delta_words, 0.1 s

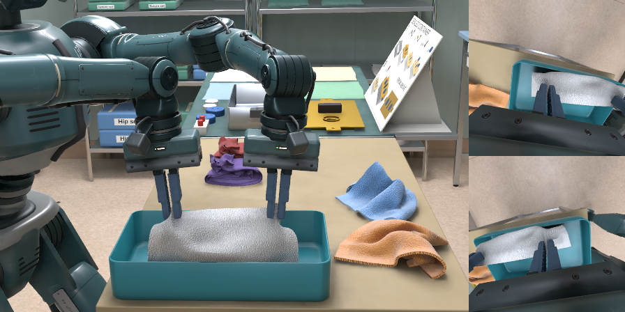R -107 427 1026, 9 100 -4, -100 9 4, 5. L 54 428 1020, -8 100 -2, -100 -8 5, 5. Base. Camera 576, -1 32 95, 100 3 0

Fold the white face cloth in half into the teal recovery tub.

R left 1 down 2 near 3 tipnear 1 open 2 L left 1 down 3 near 3 tipnear 1 open 2 B500500500
